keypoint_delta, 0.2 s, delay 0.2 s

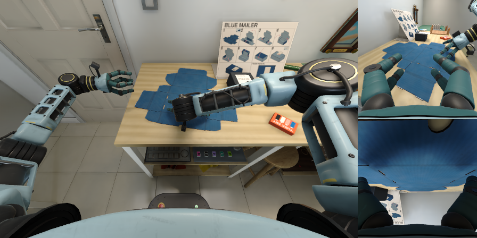R 46 428 388, 13 73 67, -98 1 19, 112, tips 19 -95 113, 19 93 114, -19 93 114, -19 -95 113. L -226 337 468, 95 14 27, 27 -1 -96, 60, tips 19 38 131, 19 -38 131, -19 -38 131, -19 38 131. Base. Head 0 53. Camera 1268, 0 80 60, 100 0 0

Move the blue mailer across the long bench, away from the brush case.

R494530516498500501498501499t500500500i500501499m500501499r500500500 L515546516500500497497500505t500500500i500500500m500500500r500500500 B500500500
